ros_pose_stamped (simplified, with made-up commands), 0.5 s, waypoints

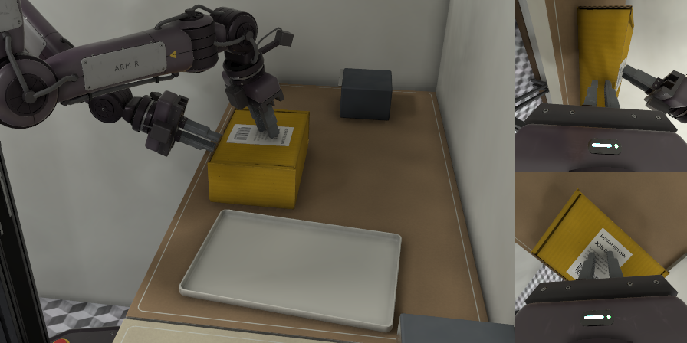R 442 21 95, 30 17 -94, 51 -86 1, 22. L 343 44 57, 91 -24 -34, 33 -9 94, 12. Base. Camera 336 -977 593, 7 86 -51, 100 -9 -1
right_pose: {position: {x: 0.4419, y: 0.0210, z: 0.0949}, orientation: {x: -0.950, y: -0.259, z: -0.170, w: 0.043}}
right_gripper: {position: 0.0222}
left_pose: {position: {x: 0.3431, y: 0.0443, z: 0.0567}, orientation: {x: 0.649, y: 0.499, z: 0.349, w: 0.455}}
left_gripper: {position: 0.0124}
base: {forward: 0.0000, left: 0.0000, turn_left: 0.000}

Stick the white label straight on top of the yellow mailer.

right_pose: {position: {x: 0.4072, y: 0.0298, z: 0.0901}, orientation: {x: -0.950, y: -0.259, z: -0.167, w: 0.044}}
right_gripper: {position: 0.0219}
left_pose: {position: {x: 0.3449, y: 0.0440, z: 0.0570}, orientation: {x: 0.649, y: 0.499, z: 0.350, w: 0.455}}
left_gripper: {position: 0.0125}
base: {forward: 0.0001, left: 0.0004, turn_left: 0.000}
